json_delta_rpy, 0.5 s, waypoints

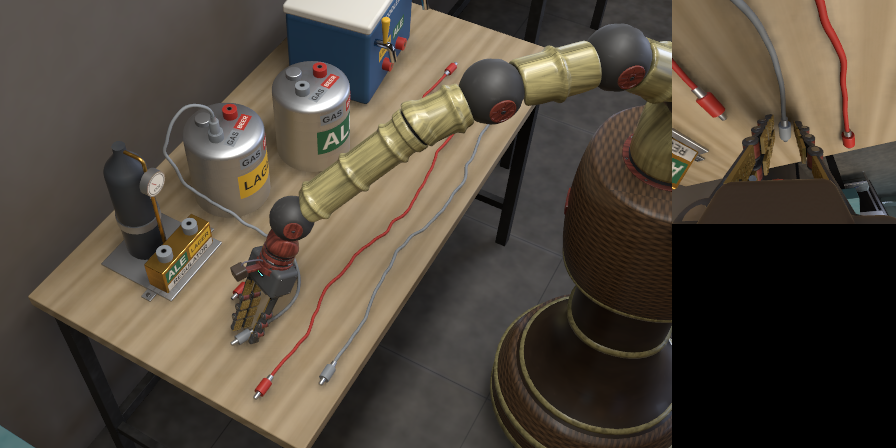R 764 516 28, 26 34 -90, -81 59 -1, 31. Base. Camera 314 1349 1460, 19 -61 -77, -96 -29 -1

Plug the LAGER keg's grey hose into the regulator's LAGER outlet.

{"arm": {"position": {"x": -0.4, "y": 0.1, "z": -0.6}, "rotation": {"roll": 0.0, "pitch": -0.1, "yaw": 0.0}, "grip": 0.00}}
